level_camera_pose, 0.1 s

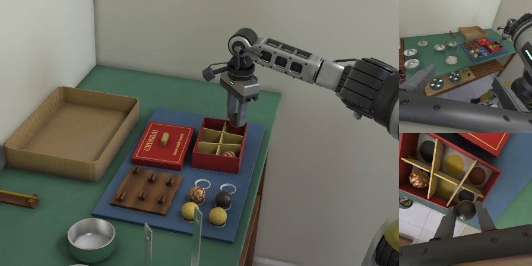R 138 790 1352, 0 100 0, -49 0 87, 38. L 380 493 579, -65 41 64, 72 8 69, 110. Base. Camera 878, 3 53 85, 100 -5 0
R534698588500600500451500587038 L595623395435541564572508569110 B500500500

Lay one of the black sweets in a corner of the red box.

R534701588500600500452500587036
